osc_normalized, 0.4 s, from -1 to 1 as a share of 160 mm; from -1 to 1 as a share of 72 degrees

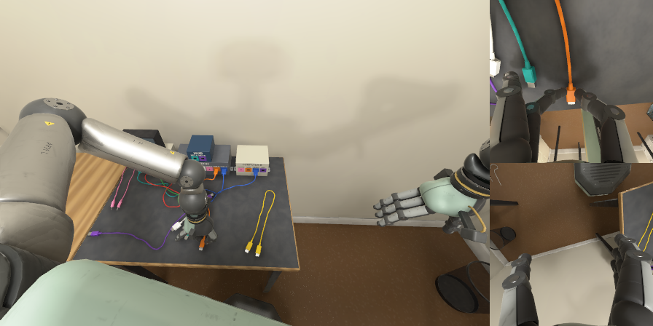R 424 -331 276, 0 0 -100, 0 100 0, 126, tips 0 -75 145, 23 74 147, 0 74 147, -23 74 147. L 319 224 32, -13 0 -99, 0 -100 0, 10, tips 0 14 144, 23 -86 142, 0 -14 146, -23 -89 140. Base. Camera 130 19 706, 64 17 -75, 25 -97 0

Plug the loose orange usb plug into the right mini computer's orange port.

[0.000, 0.000, 0.000, 0.000, 0.000, 0.000, -1.00, 0.000, 0.000, 0.000, 0.000, 0.000, 0.000, 0.000, 0.000, 0.000, 0.000, 0.000, 0.000, 0.012, -0.006, 0.047, 0.000, 0.000, 0.007, 1.00, 0.000, 0.029, 0.014, 0.000, 0.000, 0.000, 0.000, -0.046, 0.026, 0.000, 0.029, 0.021, 0.000, 0.000, 0.000]
